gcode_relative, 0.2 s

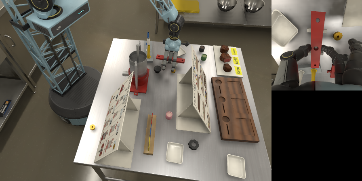R 785 308 53, 0 0 -100, 32 -95 0, 27, tips 0 -28 175, 30 106 170, 0 22 177, -30 107 171. Base. Camera 1127 -638 1024, -33 48 -81, 84 54 -2

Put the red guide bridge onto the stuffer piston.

G91 G1 X-0.1 Y-0.8 Z8.9 A0.0 B0.0 C0.0 S12.3
M100 (index) 0.0 -4.7 1.8
M100 (ring) 0.0 -2.2 0.5
